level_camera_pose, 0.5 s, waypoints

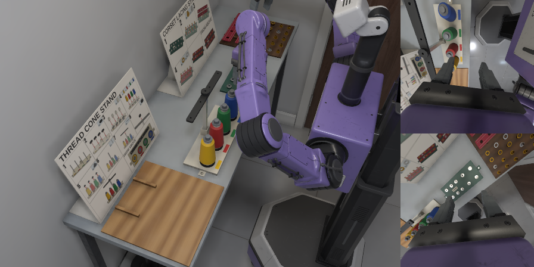R 225 820 1367, -10 99 14, 79 0 61, 64. L 142 826 944, 0 100 0, 84 0 -54, 59. Base. Camera 1131, 0 75 66, 100 0 0
R556705592490599514579500561064 L536706486500600500584500446059 B500500500

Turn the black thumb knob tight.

done
